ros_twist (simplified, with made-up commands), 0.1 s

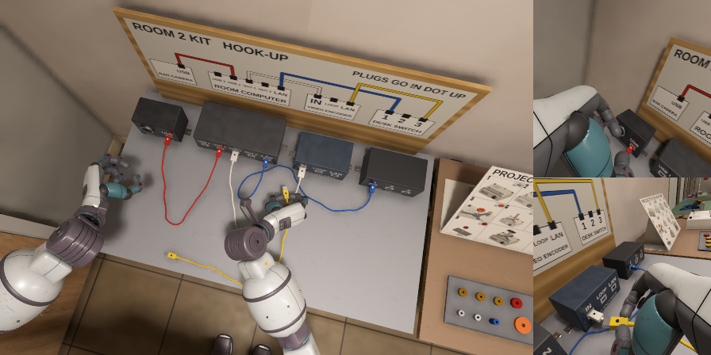R 685 -32 115, 62 16 -77, 26 -97 1, 2, tips 25 41 134, 28 71 137, 9 56 78. L 614 380 273, 60 -40 -70, -54 -84 1, 14, tips 24 -34 133, 26 -83 135, 8 -54 93. Base. Camera 433 -30 1160, 27 7 -96, 25 -97 0

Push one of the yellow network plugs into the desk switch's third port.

right_twist: {linear: {x: 0.057, y: -0.220, z: -0.002}, angular: {x: 0.00, y: 0.10, z: -0.69}}
right_gripper: {position: 0.000}
right_thumb: {thumb_x: 0.000, thumb_y: 0.000, thumb_z: 0.000}
right_index: {index_x: 0.000, index_y: 0.000, index_z: 0.000}
right_middle: {middle_x: 0.000, middle_y: 0.000, middle_z: 0.000}
left_twist: {linear: {x: 0.000, y: 0.000, z: 0.000}, angular: {x: 0.00, y: 0.00, z: 0.00}}
left_gripper: {position: 0.014}
left_thumb: {thumb_x: 0.000, thumb_y: 0.000, thumb_z: 0.000}
left_index: {index_x: 0.000, index_y: 0.000, index_z: 0.000}
left_middle: {middle_x: 0.000, middle_y: 0.000, middle_z: 0.000}
cmd_vel: {linear: {x: 0.000, y: 0.000}, angular: {z: 0.00}}
